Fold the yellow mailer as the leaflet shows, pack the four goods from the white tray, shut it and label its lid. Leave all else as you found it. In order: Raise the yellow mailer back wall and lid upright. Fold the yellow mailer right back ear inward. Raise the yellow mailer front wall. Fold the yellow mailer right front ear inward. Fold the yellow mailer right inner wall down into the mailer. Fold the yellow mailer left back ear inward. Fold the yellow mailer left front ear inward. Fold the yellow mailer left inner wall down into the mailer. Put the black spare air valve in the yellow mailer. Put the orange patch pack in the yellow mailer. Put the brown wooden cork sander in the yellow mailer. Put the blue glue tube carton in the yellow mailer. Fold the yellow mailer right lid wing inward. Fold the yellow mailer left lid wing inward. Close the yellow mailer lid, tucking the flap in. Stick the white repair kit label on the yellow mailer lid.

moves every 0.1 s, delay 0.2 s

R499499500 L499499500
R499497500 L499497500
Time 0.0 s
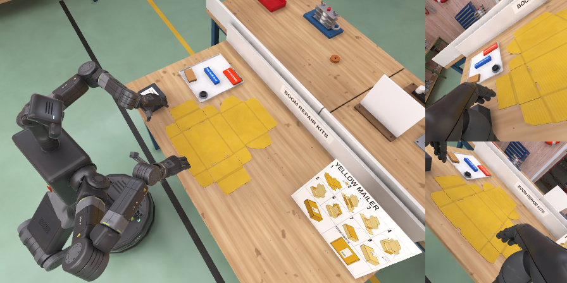C562 R464763353500600500568500573096t515488623i521606624m504606625r487607622l472604602e414710264 L438775435500600500432500427096t515512623i521394624m504394625r487393622l472396602e362745467

R498492500e504501496 L498492500e497485498
R498485500e507498493 L498485500e494473497
R498479499501500499500e509492492 L498478500501500499500e492465495
R498476499e509486493 L498475499e492464493
R498471500e509483494 L498471499e492461492
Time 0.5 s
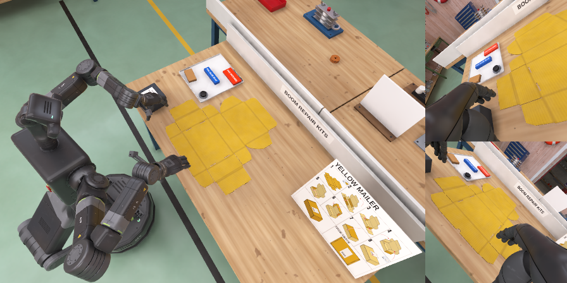C562 R464759353500600500568500573096t515488623i521606624m504606625r487607622l472604602e417710263 L438771435500600500432500427096t515512623i521394624m504394625r487393622l472396602e360736466

R498470500e509483496 L498471500e492463493
R499474501e508483497 L499474501e494468493
R499478501e507482497 L499478501e495472494
R499478501e507481497 L499477501e495472494
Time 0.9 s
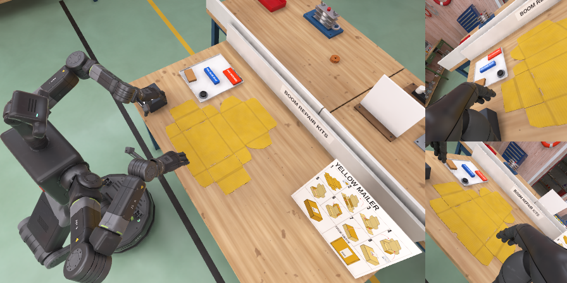C562 R464748353500600501568499573096t515488623i521606624m504606625r487607622l472604602e420703261 L438760434500600501432501427096t515512623i521394624m504394625r487393622l472396602e357722463

R499475501e506481497 L499476501e495470493
R499475501e506481498 L499476501e496471494
R499476501e506482498 L499477500e496472494
R500476501e506482498 L500477500e497473494
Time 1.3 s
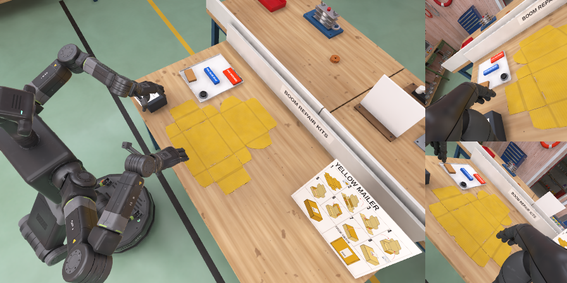C562 R464739353500600501568499573096t515488623i521606624m504606625r487607622l472604602e423695260 L438751435500600501432501427096t515512623i521394624m504394625r487393622l472396602e355710461

R500476501e505481499 L500476501e497472494
R500479501e505482499 L499479501e497474495
R499478501e505482499 L499479501e497474496
R499476501e505481499 L499477501e498473496
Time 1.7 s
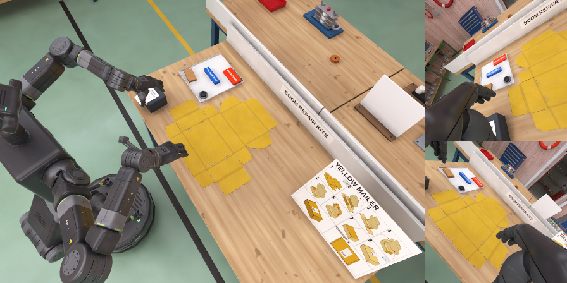C562 R464730353500600501568499573096t515488623i521606624m504606625r487607622l472604602e425687260 L438742435500600501432501427096t515512623i521394624m504394625r487393622l472396602e353699459

R499475501499500500500e505480500 L500475501499500500500e498472495
R499476502e505482500 L499477501e499473496
R499478502e505484500 L499479501e499475496
R500480501e504485499 L499480501e499476497
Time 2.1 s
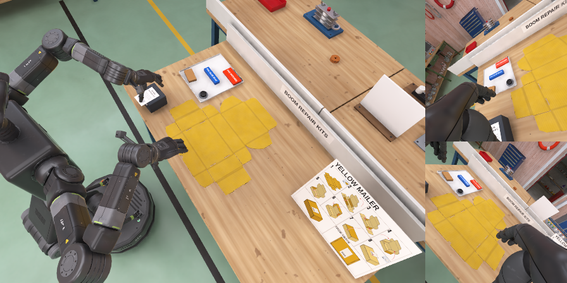C562 R464721353500600500568500573096t515488623i521606624m504606625r487607622l472604602e427680260 L438733435500600500432500427096t515512623i521394624m504394625r487393622l472396602e352689458

R500483501e503485499 L500483501e500477497
R499487501e503489499 L499488501e500481498
Re503496499 L499494501e501489498
hold
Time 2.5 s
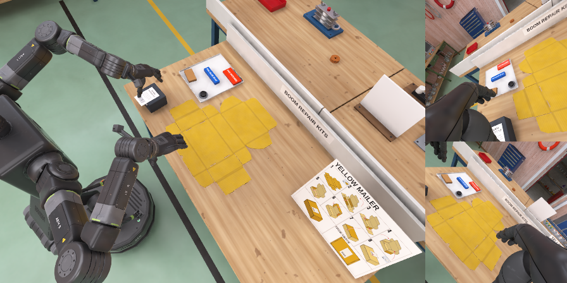C562 R464714353500600500568500573096t515488623i521606624m504606625r487607622l472604602e429674260 L438726435500600500432500427096t515512623i521394624m504394625r487393622l472396602e352679457

hold
hold
hold
L498498500
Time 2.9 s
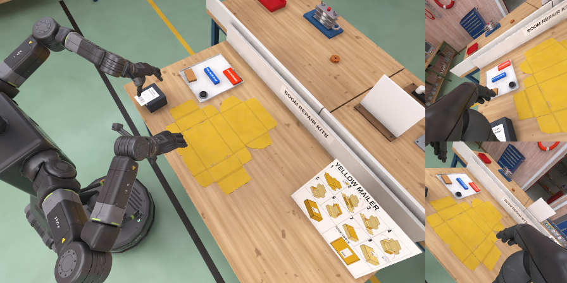C562 R464713353500600500568500573096t515488623i521606624m504606625r487607622l472604602e429674259 L438725435500600500432500427096t515512623i521394624m504394625r487393622l472396602e352679457

B500499499
R499498501 B501494497
B502487494
R501499499 B502478491
B503470487
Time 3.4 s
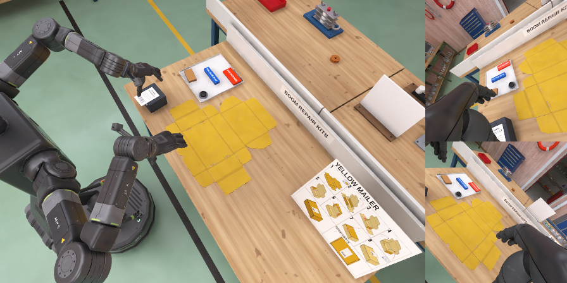C562 R465713352500600500568500573096t515488623i521606624m504606625r487607622l472604602e430674257 L439725434501600500432500427096t515512623i521394624m504394625r487393622l472396602e355679455

B504463483
B505458480
B505452479
B505448477
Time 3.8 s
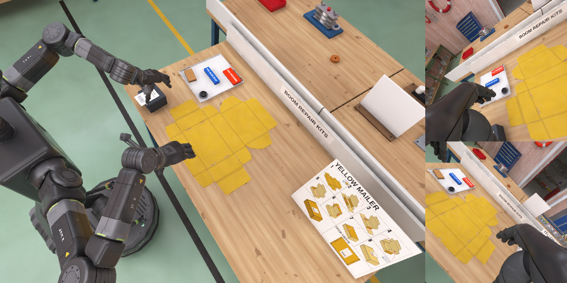C562 R476713338500600500571500570096t515488623i521606624m504606625r487607622l472604602e437674244 L453725421500600500429500430096t515512623i521394624m504394625r487393622l472396602e371679446

B505445475
B506443474
B506442474
B505443474
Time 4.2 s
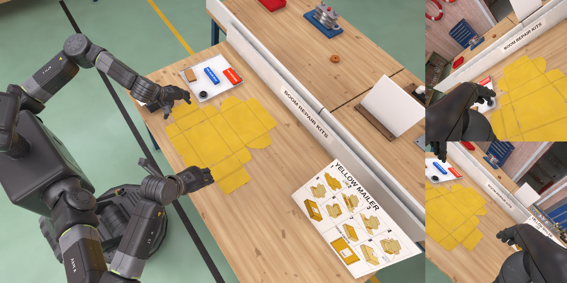C562 R492713315500600500576500565096t515488623i521606624m504606625r487607622l472604602e447674223 L475725400500600500424500435096t515512623i521394624m504394625r487393622l472396602e395679429

B505445475
B505447476
B505453479
B505457481
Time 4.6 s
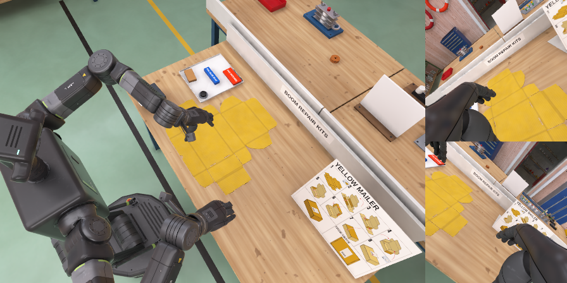C562 R508713289500600500581500559096t515488623i521606624m504606625r487607622l472604602e455674202 L497725374500600500419500441096t515512623i521394624m504394625r487393622l472396602e419679411

B504463484
B503470486
B502477489
B502486493
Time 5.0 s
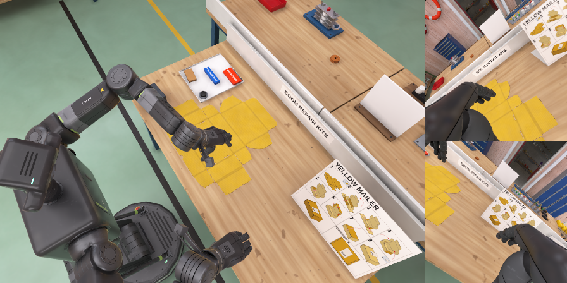C562 R517713269500600500584500555096t515488623i521606624m504606625r487607622l472604602e461674186 L512725355500600500416500445096t515512623i521394624m504394625r487393622l472396602e434679397

hold
hold
hold
hold
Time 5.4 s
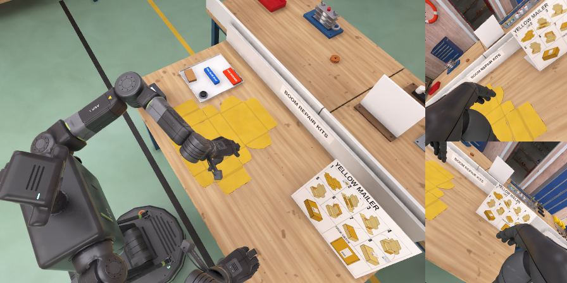C562 R520713263500600500585500553096t515488623i521606624m504606625r487607622l472604602e462674182 L516725349500600500415500447096t515512623i521394624m504394625r487393622l472396602e437679394

hold
hold
hold
hold
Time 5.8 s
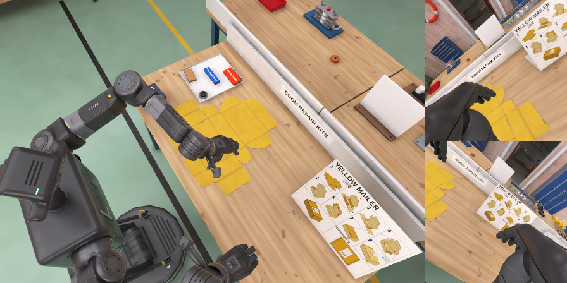C562 R519713264500600500585500553096t515488623i521606624m504606625r487607622l472604602e461674183 L515725350500600500415500447096t515512623i521394624m504394625r487393622l472396602e438679393

hold
hold
hold
hold
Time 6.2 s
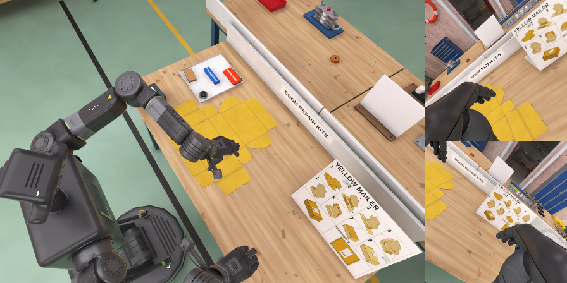C562 R520713264500600500585500553096t515488623i521606624m504606625r487607622l472604602e461674182 L516725349500600500415500447096t515512623i521394624m504394625r487393622l472396602e438679393

L499500499499500500500
L499502498497500501500
L498505495493500502500
L497507491488499503500e500507503
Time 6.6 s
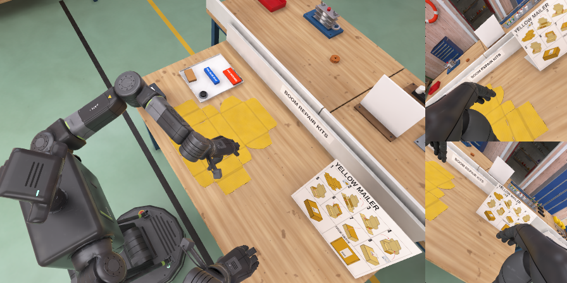C562 R520713264500600500585500553096t515488623i521606624m504606625r487607622l472604602e461674182 L516725349500600499415500447096t515512623i521394624m504394625r487393622l472396602e438679394

L497509487484499503500e500509504
L497510482480498504500e499510505
L497510478475497505500e499515507
L497507475470496506500e498516508
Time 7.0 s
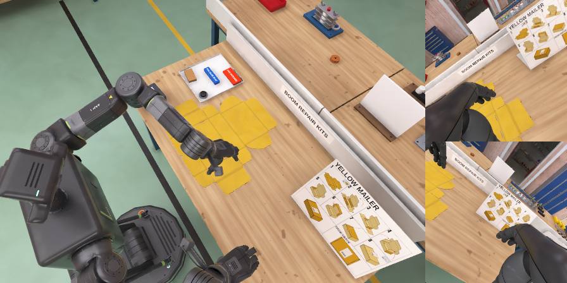C562 R520713264500600500585500553096t515488623i521606624m504606625r487607622l472604602e461674182 L515728344497598482416487447096t515512623i521394624m504394625r487393622l472396602e438683395

L497503473466495506500e497520510
L498499473463493507500e498523509
L501491475459490508500e496525510
L505484478456487509500e495527510
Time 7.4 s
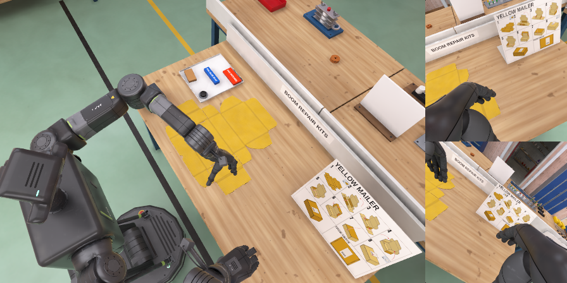C562 R520713264500600500585500553096t515488623i521606624m504606625r487607622l472604602e461674182 L514731332492582443421460454096t515512623i521394624m504394625r487393622l472396602e436690399

L510477484453484510500e494529510
L516470494451482511500e492529510
L521467508448479512500e490530511
L528464525446475514500e487533511
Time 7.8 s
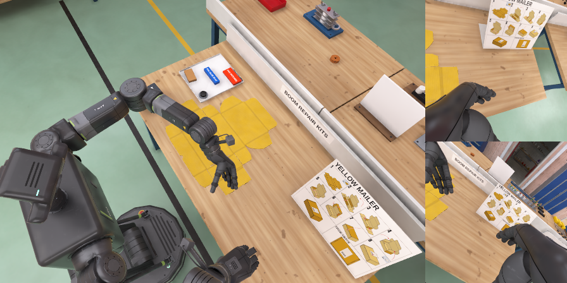C562 R520713264500600500585500553096t515488623i521606624m504606625r487607622l472604602e461674182 L518722322500533406435428475096t515512623i521394624m504394625r487393622l472396602e433701403

L533468543445473516500e485535510
L536476562445470517500e484535509
L536488580445468519500e481535509
L534503597444466520500e479533509
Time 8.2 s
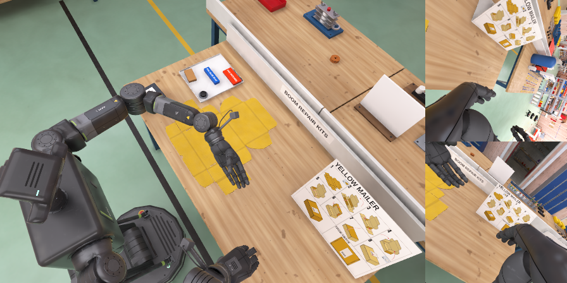C562 R520713264500600500585500553096t515488623i521606624m504606625r487607622l472604602e461674182 L531706334534464413452414517096t515512623i521394624m504394625r487393622l472396602e428714408

L528522609444465522500e478534507
L519544617445463523500e476533506
L506563620445463525500
L491581617446463526500
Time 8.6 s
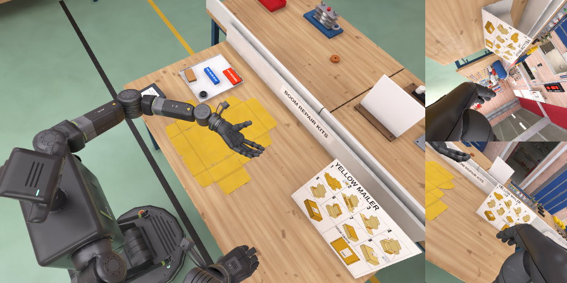C562 R520713264500600500585500553096t515488623i521606624m504606625r487607622l472604602e461674182 L545709376575436482455431557096t515512623i521394624m504394625r487393622l472396602e419727411

L474593610447463525500
L459599602446461525500e472525503
L445594593444460523500e473518505
L437577580443459519500e476509507
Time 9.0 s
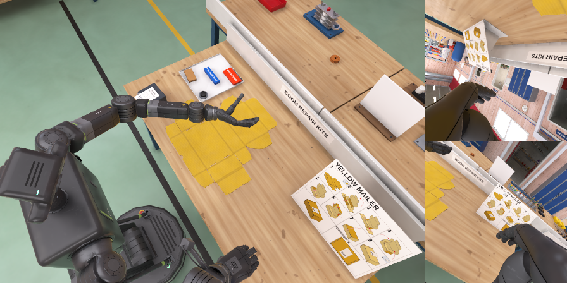C562 R520713264500600500585500553096t515488623i521606624m504606625r487607622l472604602e461674182 L539744425579481559439464570096t515512623i521394624m504394625r487393622l472396602e408738412

L434557568444457514500e479500510
L439534552449458509500e484494511
L446517539455461505500e487491511
L453506528460463502500e489490510
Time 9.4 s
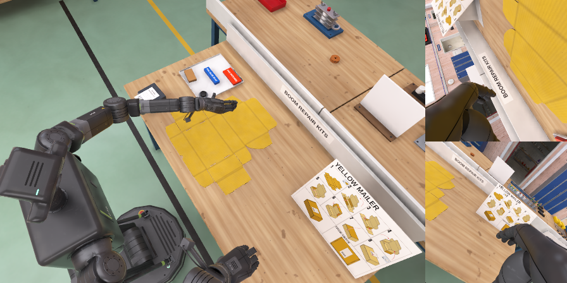C562 R520713264500600500585500553096t515488623i521606624m504606625r487607622l472604602e461674182 L513775456533553578409494542096t515512623i521394624m504394625r487393622l472396602e399739416

L457501521464465501500e490490509
L462499514468468500500e491491508
L466496509471471500500e491492507
L470494505474474501500e493491507
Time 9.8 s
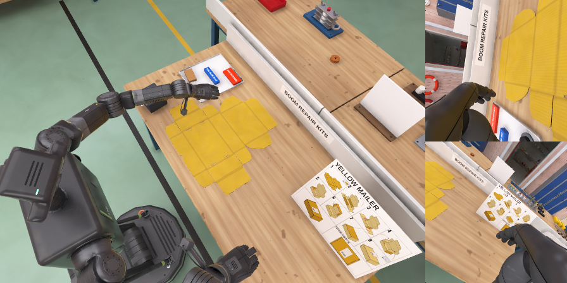C562 R520713264500600500585500553096t515488623i521606624m504606625r487607622l472604602e461674182 L493780465499589546400502494096t515512623i521394624m504394625r487393622l472396602e394736419

L474493503478477501500
L478493501481481501500
L482494500485484501500
L486495500488488501500
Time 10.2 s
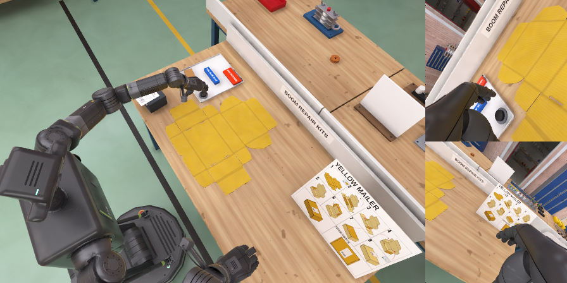C562 R520713264500600500585500553096t515488623i521606624m504606625r487607622l472604602e461674182 L481778465489599511409495460096t515512623i521394624m504394625r487393622l472396602e391733421

L490495499491491501500
L494497500495494500500
L497498500498497500500
hold
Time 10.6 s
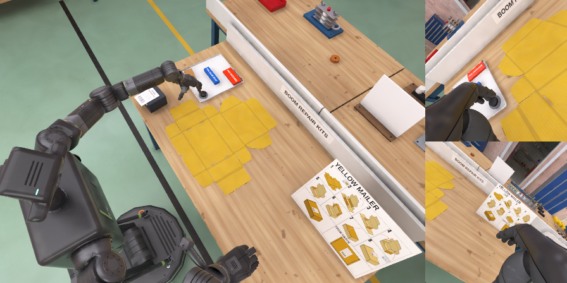C562 R520713264500600500585500553096t515488623i521606624m504606625r487607622l472604602e461674182 L476777464488599493416487447096t515512623i521394624m504394625r487393622l472396602e390732422

hold
hold
hold
Re507514498
Re512524497
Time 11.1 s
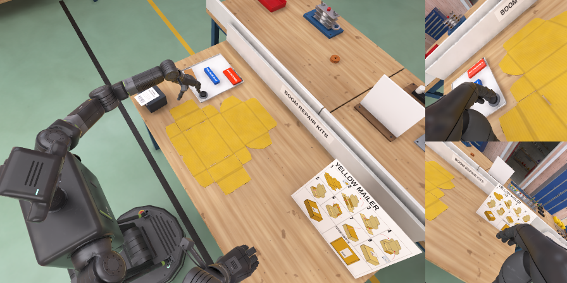C562 R520713264500600500585500553096t515488623i521606624m504606625r487607622l472604602e461674182 L475777464489599493417486446096t515512623i521394624m504394625r487393622l472396602e390732422

Re515529498
Re514525500
Re513523501
Re511520501
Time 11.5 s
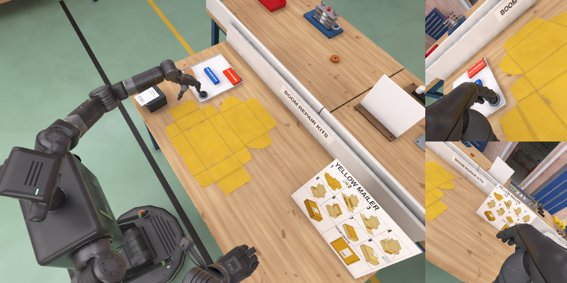C562 R520713264500600500585500553096t515488623i521606624m504606625r487607622l472604602e466684182 L475777464488599493417486446096t515512623i521394624m504394625r487393622l472396602e390732422

R500503505e516521505 L499501500
R505516523 L499504500
R509532541499500501500 L500508501
R512541552499500502500 L501511502
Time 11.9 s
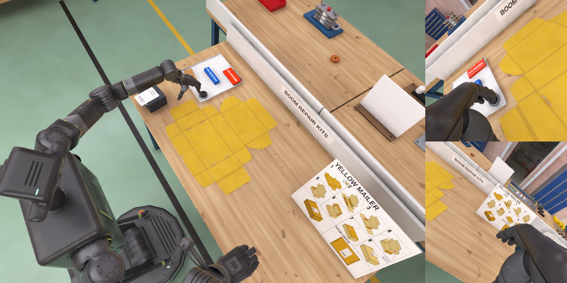C562 R520714265500600500585500553096t515488623i521606624m504606625r487607622l472604602e474693184 L475777464489599493417486446096t515512623i521394624m504394625r487393622l472396602e390732422

R513542555499500502500 L502512502
R512542555499500502500 L501511502
R511540553 L500510501
R510540553499499501500 L499509501
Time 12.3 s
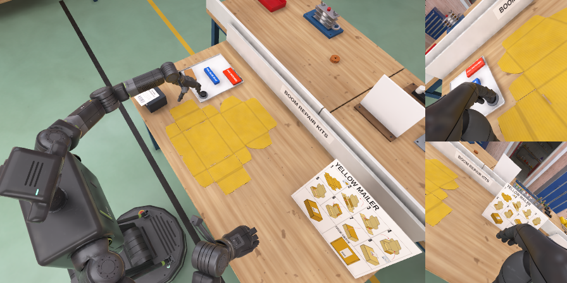C562 R525730285497600499585503553096t515488623i521606624m504606625r487607622l472604602e495714204 L476781465488599493417486446096t515512623i521394624m504394625r487393622l472396602e391734421

R510540552499499501500 L499509500
R511542553499500501500 L500510501
R512542553499500501500 L500511501
R512542552499500501500 L500510501
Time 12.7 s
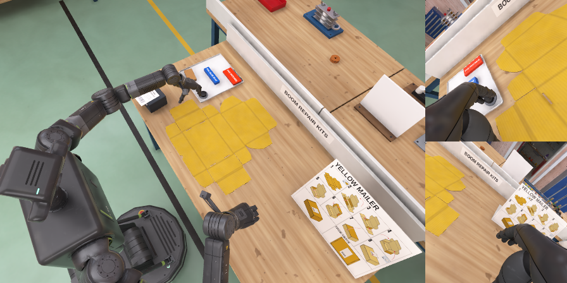C562 R529747306495600497584506554096t515488623i521606624m504606625r487607622l472604602e503727224 L476785465488599493417486446096t515512623i521394624m504394625r487393622l472396602e392735420

R512541552499500501500 L500509501
R512542552500500501500 L500510500
R512541552500500501500 L500510500
R512541551500500501500e498511549 L500510501
